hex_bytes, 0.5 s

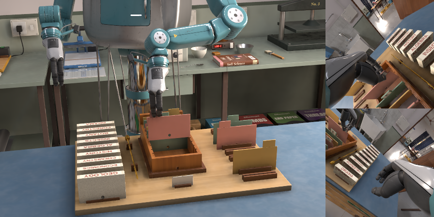R -351 448 1463, 0 100 0, 17 0 -99, 25, tips 15 27 125, 21 66 125, 4 67 125. L -35 518 1328, 0 100 3, -7 -3 100, 0, tips 16 -40 124, 20 -53 124, 5 -52 124. Base. Camera 690, -1 36 93, 100 3 0

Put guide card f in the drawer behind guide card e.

800800800800800800BCB8008008008008008008008008008007FC856800800800FFF800800800800800800800800800800800800
